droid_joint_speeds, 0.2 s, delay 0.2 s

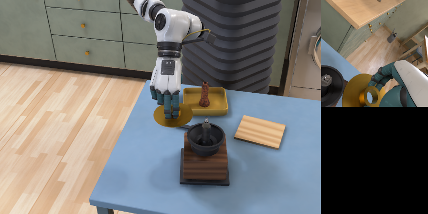R joints 8 58 89 33 -69 42, 453 -608 216, 0 -1 -100, 77 -64 0, 32, tips 15 21 124, 24 68 125, 7 68 126, -10 43 56, -22 41 51. Torso joints 425. Base. Camera 1186 -1091 902, -68 41 -61, 54 84 -3

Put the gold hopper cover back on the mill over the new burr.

[0.41, -0.55, -0.12, -0.58, -0.32, -0.10, 0.82, 0.000, 0.000, 0.000, 0.000, 0.000, 0.000, 0.000, 0.000, 0.000, 0.000, 0.000, 0.000, 0.000, 0.000, 0.000, 0.000, 0.000, 0.000, 0.00]
